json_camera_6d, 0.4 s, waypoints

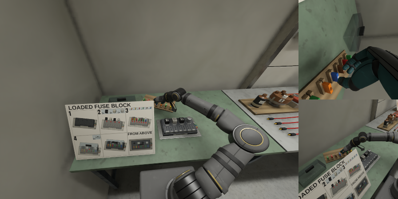R 76 24 737, 11 28 95, -98 -14 15, 18, tips 13 25 104, 18 55 105, 4 55 105. Base. Camera 592, 0 -76 -66
{"arm": {"position": [0.076, 0.024, 0.737], "rotation": [-0.170, 0.950, -0.261, -0.980, -0.135, 0.148], "gripper": 0.018, "thumb": [0.013, 0.025, 0.104], "index": [0.018, 0.055, 0.105], "middle": [0.004, 0.055, 0.105]}, "base": [0.000, 0.000, 0.000]}

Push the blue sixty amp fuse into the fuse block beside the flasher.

{"arm": {"position": [0.062, 0.003, 0.788], "rotation": [-0.259, 0.931, -0.259, -0.952, -0.200, 0.233], "gripper": 0.021, "thumb": [0.013, 0.022, 0.104], "index": [0.017, 0.056, 0.106], "middle": [0.004, 0.056, 0.105]}, "base": [0.000, 0.000, 0.000]}
